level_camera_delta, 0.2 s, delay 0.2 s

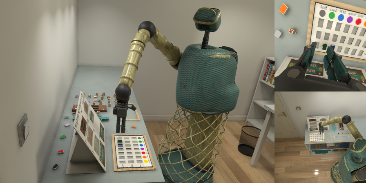R -36 706 1153, 0 100 -1, 5 -1 -100, 34. Base. Camera 799, 3 37 93, 100 -9 0

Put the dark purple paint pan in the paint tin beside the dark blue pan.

R484493615501518500500 B500500500
